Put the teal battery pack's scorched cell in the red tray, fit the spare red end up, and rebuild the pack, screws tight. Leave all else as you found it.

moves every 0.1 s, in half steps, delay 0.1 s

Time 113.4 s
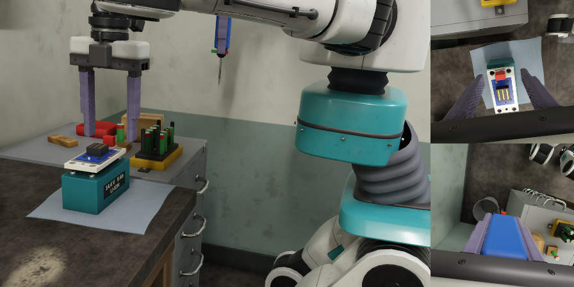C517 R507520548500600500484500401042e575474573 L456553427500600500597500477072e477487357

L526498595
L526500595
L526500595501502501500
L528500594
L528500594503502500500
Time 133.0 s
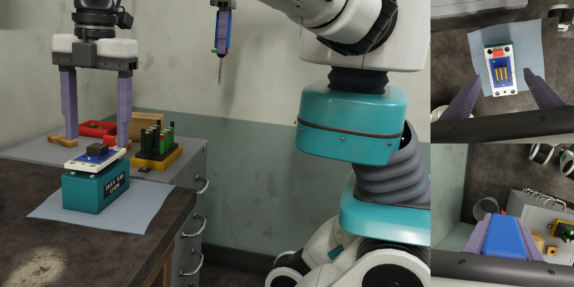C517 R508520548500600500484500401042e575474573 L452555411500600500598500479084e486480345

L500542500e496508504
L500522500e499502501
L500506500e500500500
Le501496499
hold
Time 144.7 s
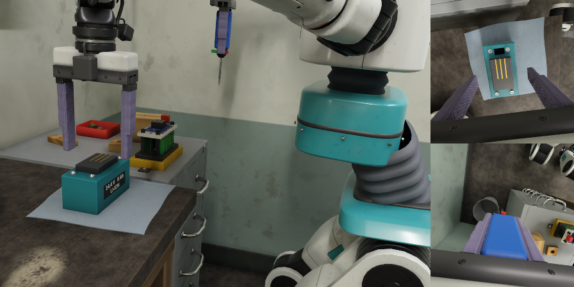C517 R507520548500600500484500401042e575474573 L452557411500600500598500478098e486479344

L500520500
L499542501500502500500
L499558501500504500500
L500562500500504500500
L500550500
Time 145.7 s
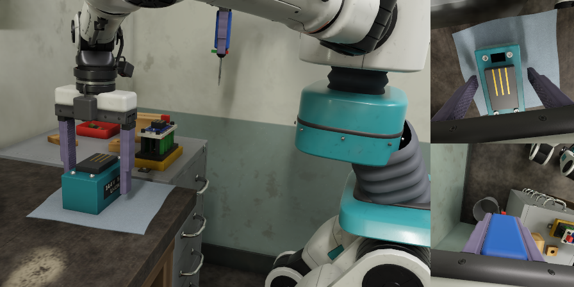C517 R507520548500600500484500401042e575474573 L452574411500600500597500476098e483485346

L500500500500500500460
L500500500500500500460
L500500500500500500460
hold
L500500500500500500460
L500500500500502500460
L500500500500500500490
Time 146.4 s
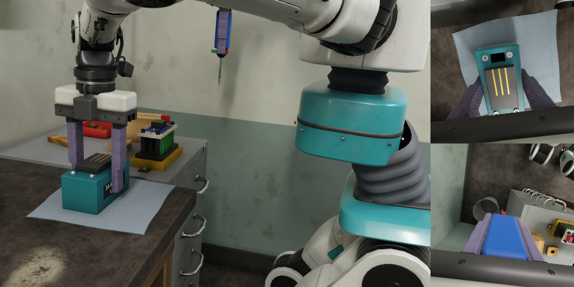C517 R507520548500600500484500401042e575474573 L452574411500600500597500476065e483485346

L500500500500500500490
L500494500500500500490
L500484500
L500478500
L501478499e501488501
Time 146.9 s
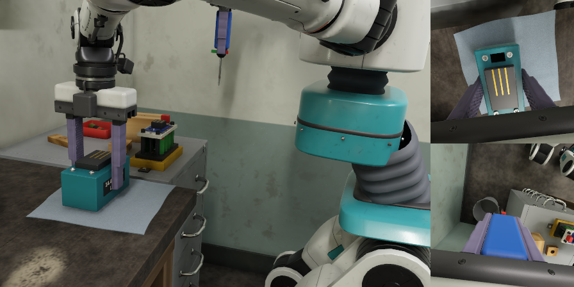C517 R507520548500600500484500401042e575474573 L452571411500600500597500476065e484484346

L500484500
L501494501
hold
hold
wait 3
L503472506
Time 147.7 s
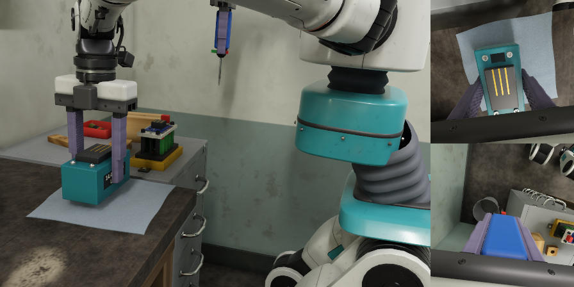C517 R507520548500600500484500401042e575474573 L452569411500600500597500476065e484483346

L505440514
L507418526
L511412536
L517428558e484460542
L523452582e474460564
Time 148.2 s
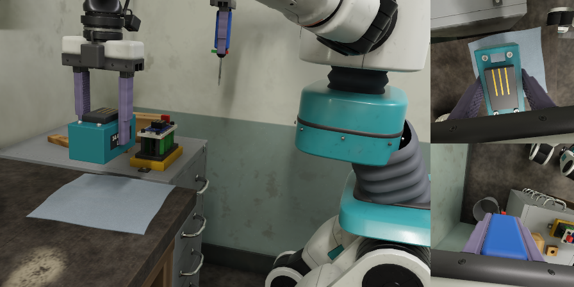C517 R507520548500600500484500401042e575474573 L455550420500600500597500476065e482475351

L526478595e469470576
L529494601e469482582
L530502602e473486586
L529502601e478488589
L529500601e484490590
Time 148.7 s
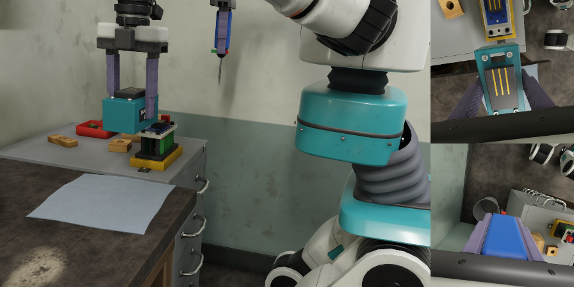C517 R507520548500600500484500401042e575474573 L462547448500600499597500476065e475469375

L529500601e489494593
L529502598e495498590
L526502589e500500584
L518508565e503502560
L509514537
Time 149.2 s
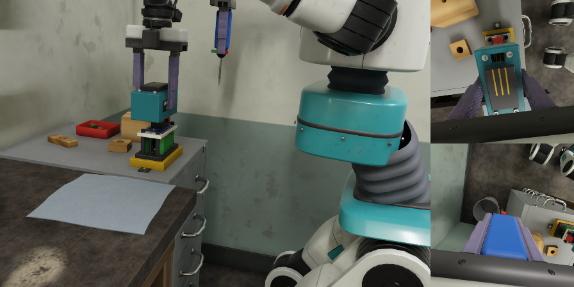C517 R507520548500600500484500401042e575474573 L470548472500600499597500476065e474468399

L505510514
hold
hold
hold
L500520500
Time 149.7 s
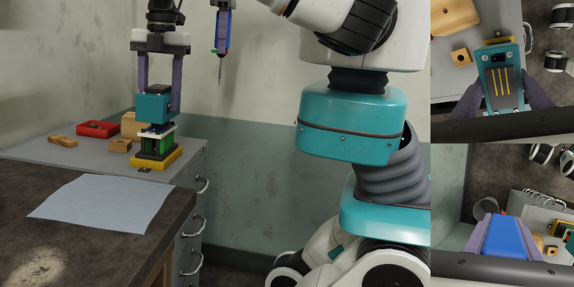C517 R507520548500600500484500401042e575474573 L470550474500600500597500476065e474469400

L500544500
L500556500
L500554500
L500544500
L500532500
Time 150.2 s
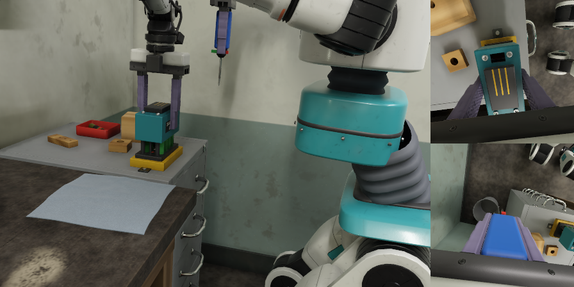C517 R507520548500600500484500401042e575474573 L470563474500600500597500476065e472476402

L500518500
L500510500
L500504500
hold
hold
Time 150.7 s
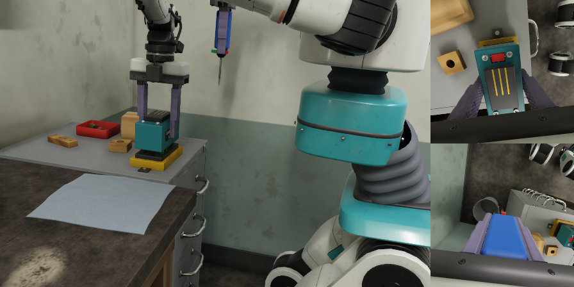C517 R507520548500600500484500401042e575474573 L470566474500600500597500476065e472477402

L500504500
L500508500
L500508500
L501504499
L501502499
hold
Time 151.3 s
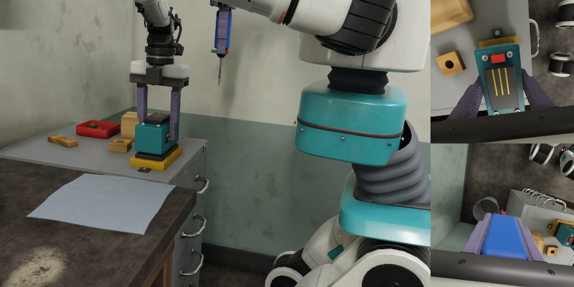C517 R507520548500600500484500401042e575474573 L470568474500600500597500476065e472478402

hold
hold
hold
L500500500
L500502500
L500506500
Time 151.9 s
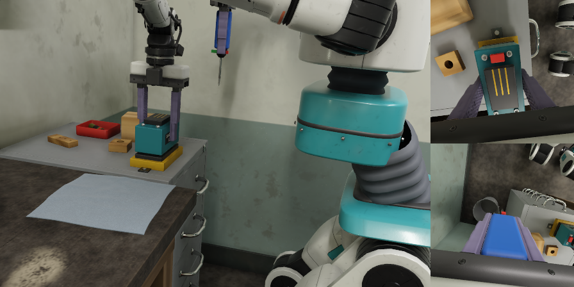C517 R507520548500600500484500401042e575474573 L470568474500600500597500476065e472478402

L500508500
L500506500
hold
hold
L500502500500500500519
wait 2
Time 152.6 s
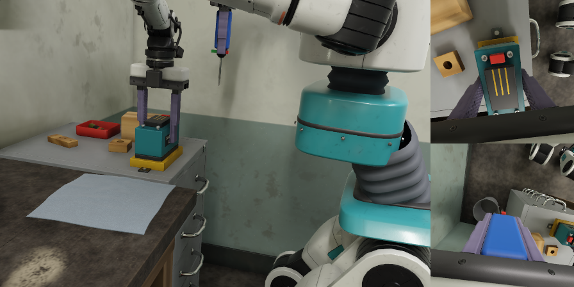C517 R507520548500600500484500401042e575474573 L470569474500600500597500476066e472479403

L500502500
R496498493
R486498472 L500496500
R473498449 L500484500
R461500430 L499460499
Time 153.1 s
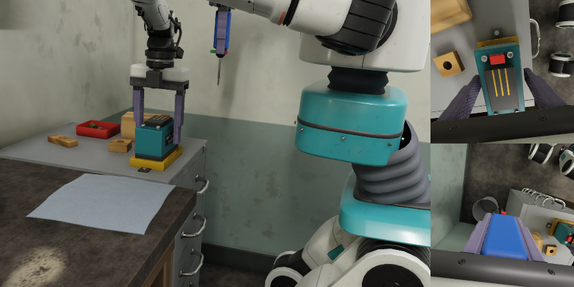C517 R505521544500600500484500401042e571473571 L470569474500600500597500476084e472478403

R456500418 L500436497506500497500
R454500413e433482461 L503418495523498496500
R452500411e433480455 L505414490541498492500
R452500411e435484451 L505428490556496487500
R452500414 L506442489563496486500
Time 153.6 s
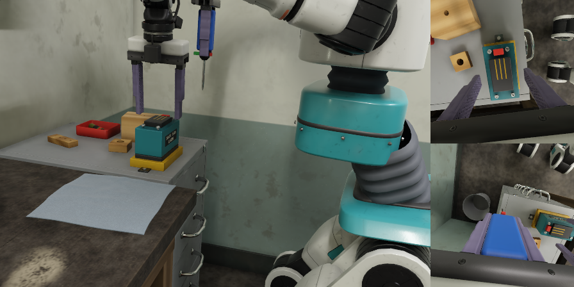C517 R493521521500600500484500401042e552469560 L471549473504597523597501477084e472474379

R453500415 L506446486567496485500
R455500414 L506444486567496485500
R455502417 L505440488566496484500e554558384
R460502428 L506436500560496486500
R470500446 L507436532549496491500
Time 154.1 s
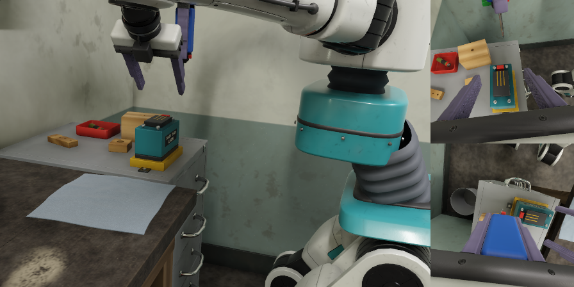C517 R480522497501600500484500401042e536467543 L472533470513564575598501482084e484490345

R482498465 L510442553533498495500
R491498487 L511460554516500497500
L508478541
R500498500 L505492520
L501498504
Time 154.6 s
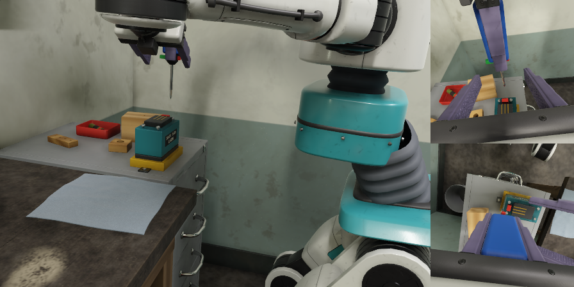C517 R476522491500600500484500401042e533467539 L475522481514547587599501483084e481491349

hold
hold
L506504519
L514506539
L514506549
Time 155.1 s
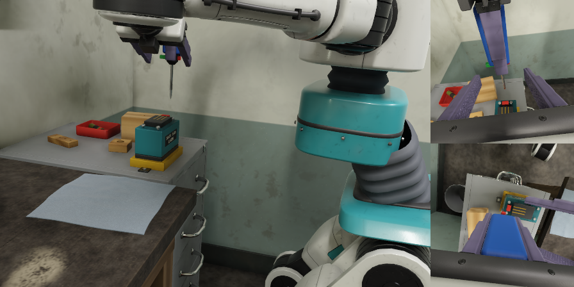C517 R476522491500600500484500401042e533467539 L476522484514547587599500483084e479490353

L513502547
L515500529e489482526
L519498510e498480507
L518498500
L516498499501500499500
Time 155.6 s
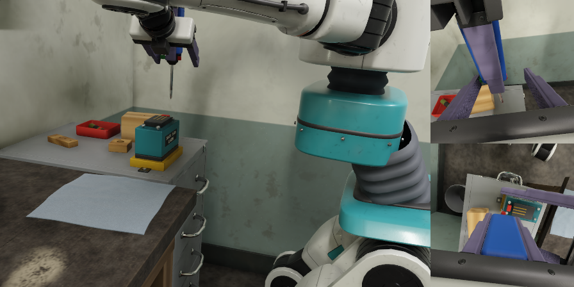C517 R476522491500600500484500401042e533468539 L480523492514547587599500484085e476486359

L508500500
L500502497
L492500497
L482500489
L477500462
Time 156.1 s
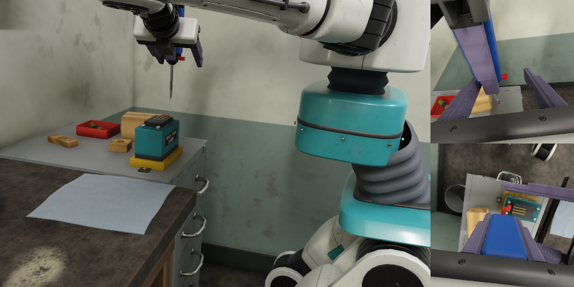C517 R476522491500600500484500401042e533468539 L480523492514547587599500484084e477487357

R501500499 L477500435
R505508488 L481498428
R508518479 L487500431
R510530475e495504494 L483502421497500500500
R508534474 L480504405493502501500
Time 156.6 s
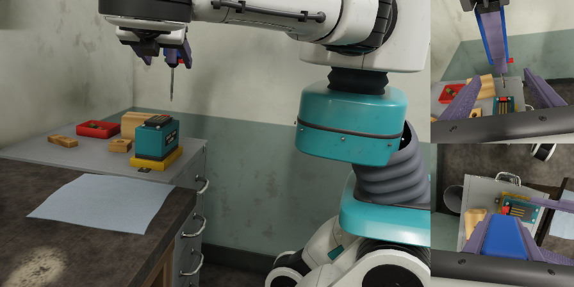C517 R477525488500600500484500401042e532469538 L474523474514547587599500484084e487492341

R507530483 L476510398484502503500
R503522495 L470516398473504506500
R500510500 L466522396460506506500
L463526393451506509500e504476499
R500498500 L462528392448506511500
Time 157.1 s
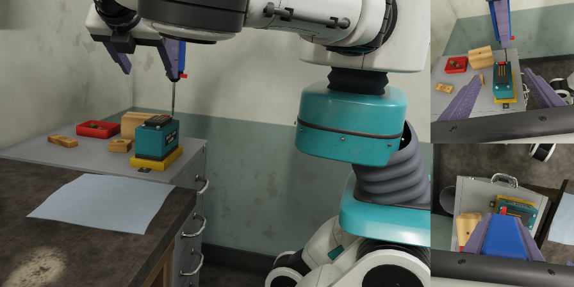C517 R478532485500600500484500401042e531471538 L466527446514567573598501481084e495490332

L462528392446506511500
L462528395444504510500
L463528402444504513500
L474532429440504514500
L485536462440500514500e453468556
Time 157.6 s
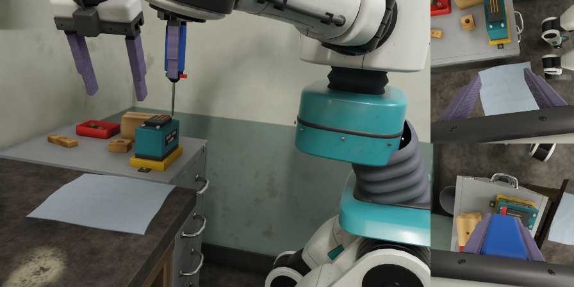C517 R478532485500600500484500401042e531471538 L457535418508595532597500476084e491486337

L491530484453500513500
L495518488468500510500
L499508493483500505500
L499502499
hold
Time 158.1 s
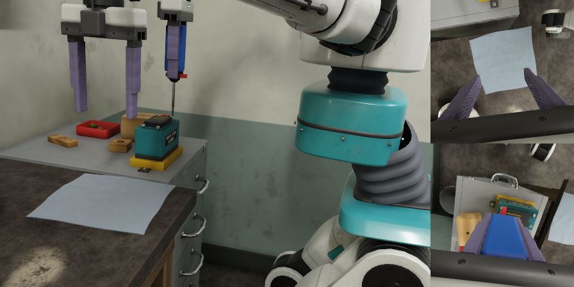C517 R478532485500600500484500401042e531471538 L455540414500600500597500475084e485482345

hold
R500500500
R500514500
R500524500
R500520500
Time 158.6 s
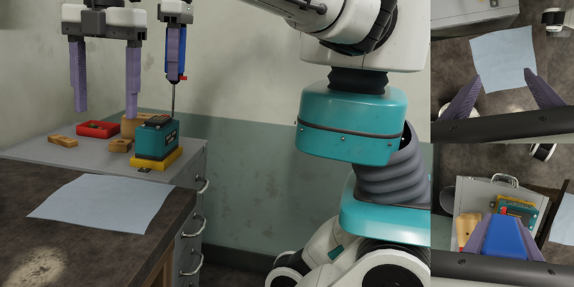C517 R478533485500600500484500401042e531471538 L455540414500600500597500475084e485482345

R499522501
hold
hold
hold
R499524501
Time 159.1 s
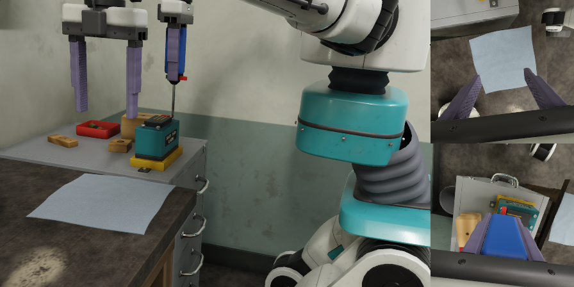C517 R478533485500600500484500401042e531472538 L455540414500600500597500475084e485482345

hold
hold
hold
R499524501
R499524501500502500500
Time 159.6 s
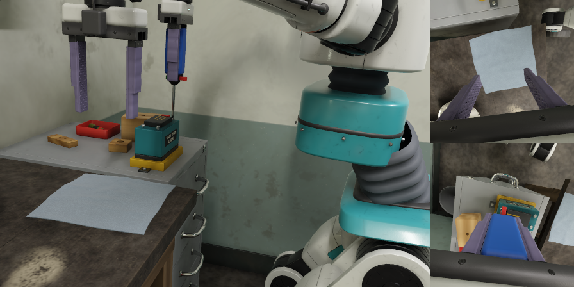C517 R478534485500600500484500401042e531472538 L455540414500600500597500475084e485482345

hold
R499524501
R499524501
hold
R499526501
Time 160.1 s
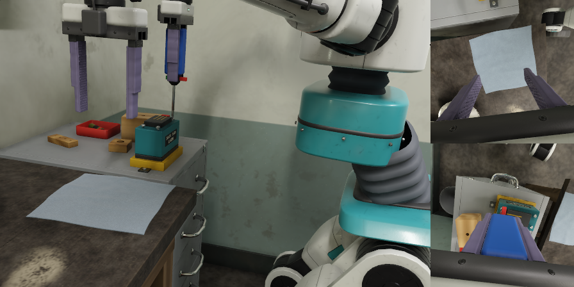C517 R478534485500600500483500401042e531472538 L455540414500600500597500475084e485482345

hold
hold
R499524501
hold
R499524501500502500500
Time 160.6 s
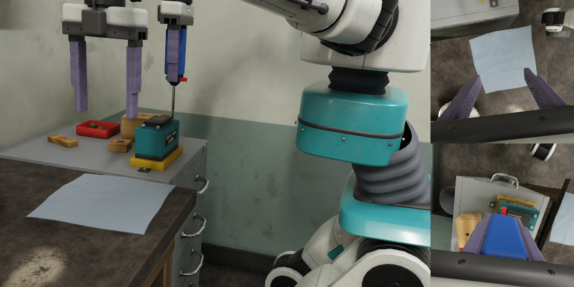C517 R478534485500600500483500401042e531472538 L455540414500600500597500475084e485482345

R499524501
R499500501500500500500
hold
R499500501
hold
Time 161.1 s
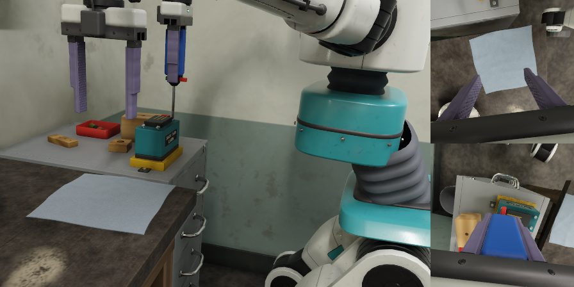C517 R478534485500600501485501401042e531472538 L455540414500600500597500475084e485482345

hold
R499500501500494500500
R499498501501486501500
R500492500501488501500
R497484500
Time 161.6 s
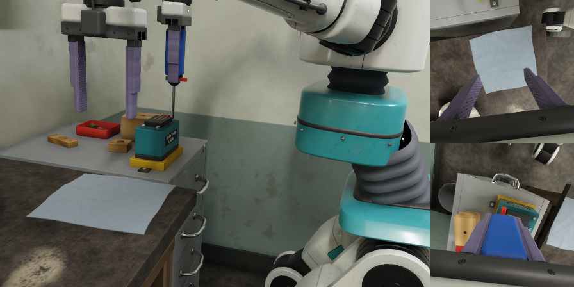C517 R478534485500600501491501400042e531472538 L455540414500600500597500475084e485482345

R493470501
R487462501499504501500
R467476508499510501500
R453498513500514500500
R464518508500510500500
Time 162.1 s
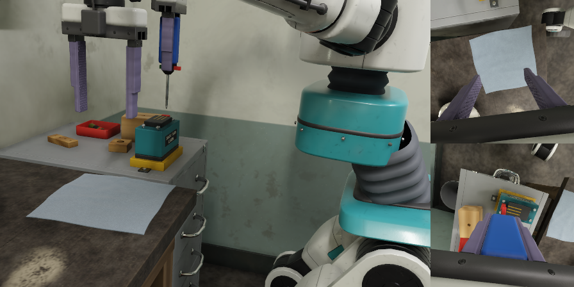C517 R471528487500600500485500401042e529470534 L455540414500600500597500475084e485482345

R486524502
R499514501
hold
R500498500
hold
R500502500
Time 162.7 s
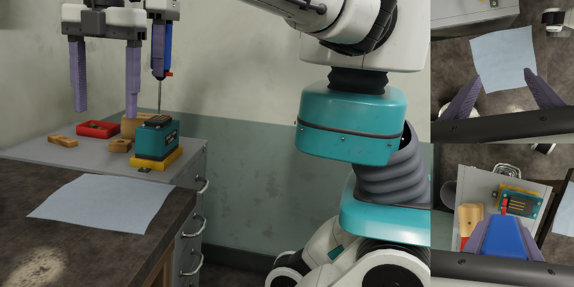C517 R470532487499600500484500401042e529472534 L455540414500600500597500475084e485482345

R501514499
R501526499
R500524500
R500526500
R497526500
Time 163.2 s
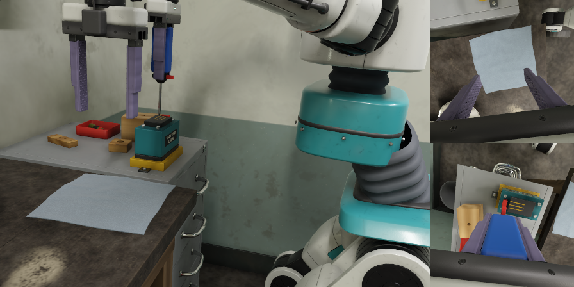C517 R470534487499600501484500401042e529473534 L455540414500600500597500475084e485482345

hold
hold
hold
hold
hold
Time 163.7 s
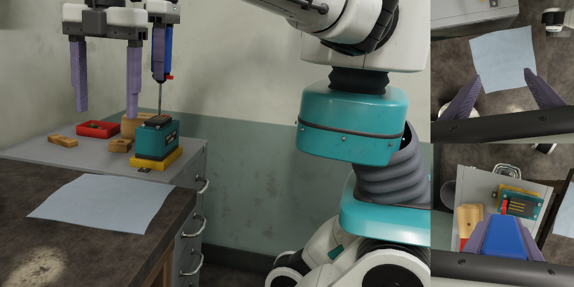C517 R470534487499600501484501401042e528473534 L455540414500600500597500475084e485482345

R499524501
R499524501499502499500
hold
hold
hold
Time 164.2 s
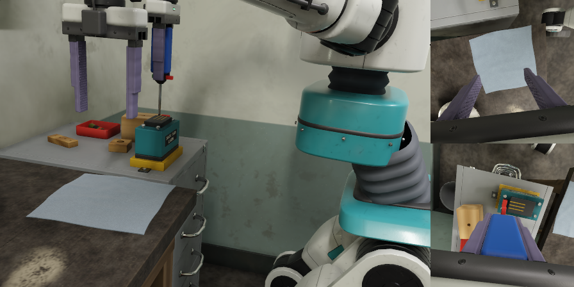C517 R470534487499600500483500402042e528473534 L455540414500600500597500475084e485482345

R500524500
hold
R500524500
R499526501
hold
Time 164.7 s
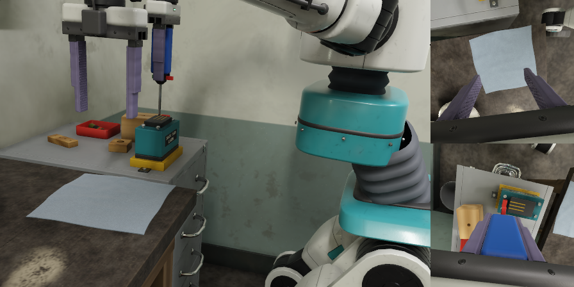C517 R470534487499600500483500402042e528473534 L455540414500600500597500475084e485482345

hold
hold
R500526500500502500500
hold
R499500501500500500500
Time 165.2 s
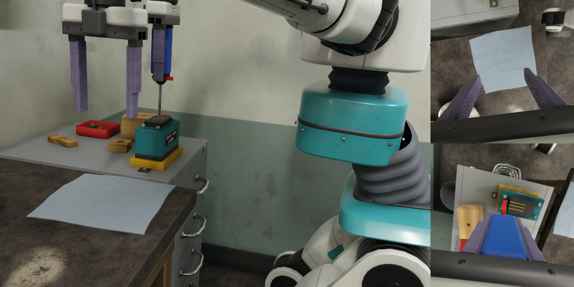C517 R470534487500600501484501401042e528473534 L455540414500600500597500475084e485482345

hold
R499500501
hold
hold
R499498501500492500500
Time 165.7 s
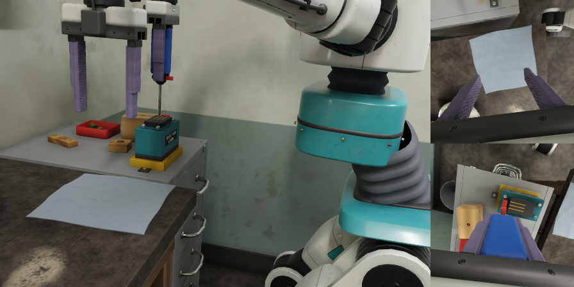C517 R470534487500600501484501401042e528473534 L455540414500600500597500475084e485482345

R499496501500484500500
R499490501
R499482499
R498468489
R494462473
